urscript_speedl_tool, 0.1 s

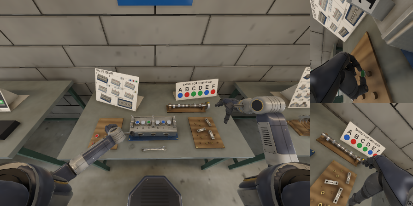R 390 495 356, 0 100 0, 0 0 100, 96, tips 15 -12 123, 21 106 124, 4 106 125, -13 107 122, -28 104 102. L -308 706 313, -45 88 -12, 27 0 -96, 9, tips 18 -29 107, 18 -62 109, 7 -43 69, -10 -40 61, -21 -40 56. Base. Head 0 49. Camera 742, 0 75 66, 100 0 0

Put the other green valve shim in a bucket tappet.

speedl(in_tool([0.000, 0.000, 0.000, 0.00, 0.00, 0.00]), a=5) # right
rq_move(0) # right
set_thumb([0.000, 0.000, 0.000]) # right
set_index([0.000, 0.000, 0.000]) # right
set_middle([0.000, 0.000, 0.000]) # right
set_ring([0.000, 0.000, 0.000]) # right
set_little([0.000, 0.000, 0.000]) # right
speedl(in_tool([0.011, 0.008, -0.163, 0.04, 0.01, 0.08]), a=5) # left
rq_move(255) # left
set_thumb([0.000, 0.000, 0.000]) # left
set_index([0.000, 0.000, 0.000]) # left
set_middle([0.000, 0.000, 0.000]) # left
set_ring([0.000, 0.000, 0.000]) # left
set_little([-0.009, -0.003, -0.010]) # left
set_base([0.000, 0.000, 0.00])
set_head([0.00, 0.00])
